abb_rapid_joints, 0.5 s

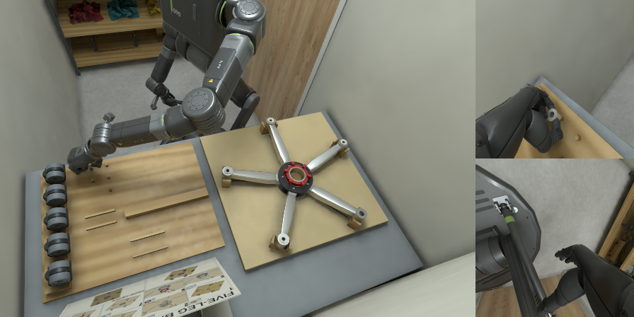R joints -21 5 -3 57 6 -65 60, -41 -211 488, -65 53 -54, 3 -69 -72, 96, tips 15 -12 123, 21 106 124, 4 106 125, -12 107 122, -28 104 102. L joints 76 24 -104 67 88 -31 -4, 575 66 853, -1 0 -100, -67 74 0, 2, tips 18 -33 106, 19 -58 108, 7 -43 68, -10 -40 60, -21 -39 55. Torso joints 364. Base. Camera 687 720 1776, -46 -30 -84, -68 73 11
T_ROB_R: MoveAbsJ [-20.9,4.6,-3.0,56.7,6.3,-65.4,60.3], vmax, fine, tool0;
T_ROB_R: g_MoveTo 96.0;
T_ROB_R: Set_thumb [15.1,-12.1,123.1];
T_ROB_R: Set_index [21.1,105.7,124.2];
T_ROB_R: Set_middle [4.0,106.4,125.3];
T_ROB_R: Set_ring [-12.5,106.7,121.6];
T_ROB_R: Set_little [-28.0,104.4,102.2];
T_ROB_L: MoveAbsJ [76.3,24.1,-103.5,67.2,88.2,-30.8,-4.3], vmax, fine, tool0;
T_ROB_L: g_MoveTo 2.3;
T_ROB_L: Set_thumb [17.7,-33.3,106.1];
T_ROB_L: Set_index [18.9,-57.9,108.0];
T_ROB_L: Set_middle [6.7,-43.2,67.9];
T_ROB_L: Set_ring [-9.5,-39.9,60.2];
T_ROB_L: Set_little [-20.9,-39.4,54.6];
Set_torso [364.2];
Set_base [0.0,0.0,0.0];

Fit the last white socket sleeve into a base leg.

T_ROB_R: MoveAbsJ [-21.0,4.6,-3.0,56.8,6.2,-65.4,60.4], vmax, fine, tool0;
T_ROB_R: Set_thumb [14.9,-12.0,123.1];
T_ROB_R: Set_index [21.1,105.6,124.3];
T_ROB_R: Set_middle [3.9,106.3,125.3];
T_ROB_R: Set_ring [-12.6,106.7,121.6];
T_ROB_R: Set_little [-28.2,104.3,102.2];
T_ROB_L: MoveAbsJ [87.3,37.8,-107.3,89.8,73.1,-36.2,23.2], vmax, fine, tool0;
T_ROB_L: g_MoveTo 0.0;
T_ROB_L: Set_thumb [17.9,-38.5,103.4];
T_ROB_L: Set_index [19.9,-49.9,103.8];
T_ROB_L: Set_middle [6.7,-43.8,63.9];
T_ROB_L: Set_ring [-10.0,-41.2,56.5];
T_ROB_L: Set_little [-21.2,-41.0,51.6];
Set_base [0.0,0.2,0.0];
